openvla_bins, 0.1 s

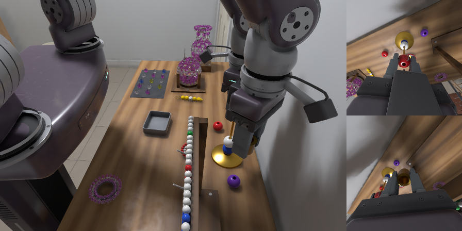R 137 53 404, 2 78 62, -72 44 -54, 31. L 156 -11 541, 3 79 62, -62 50 -61, 32. Base. Camera 501, -2 -78 -62

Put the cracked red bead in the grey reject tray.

128 128 128 128 128 128 59 121 123 130 127 127 129 58 128 128 128
